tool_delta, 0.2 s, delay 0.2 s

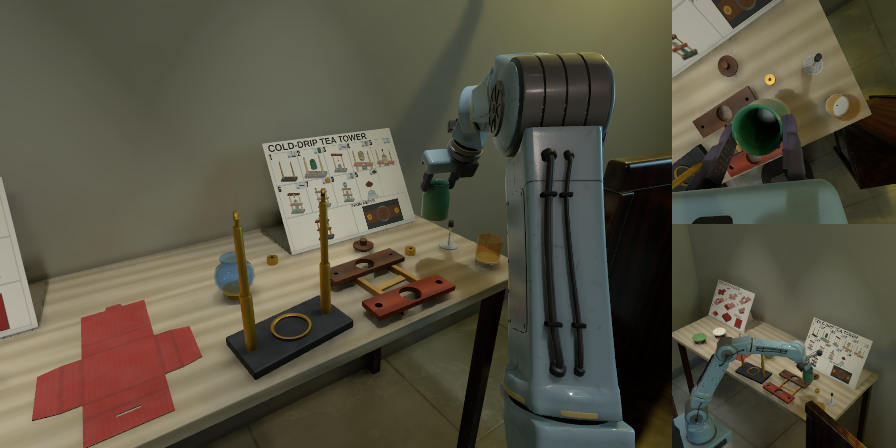R 247 264 821, -11 88 46, 97 -1 24, 51. Camera 477, 0 40 92, 100 1 0

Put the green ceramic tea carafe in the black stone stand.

R473452425507499488490
